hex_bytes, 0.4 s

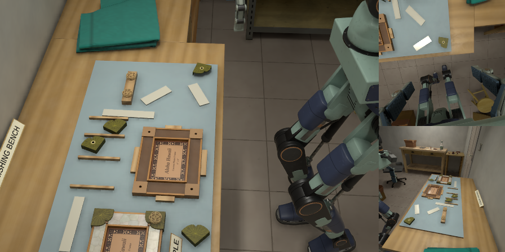R 117 796 1145, 0 100 0, -10 0 100, 138. Base. Camera 1037, -1 74 67, 100 1 0

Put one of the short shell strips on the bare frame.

800800800800800800000C36B01800
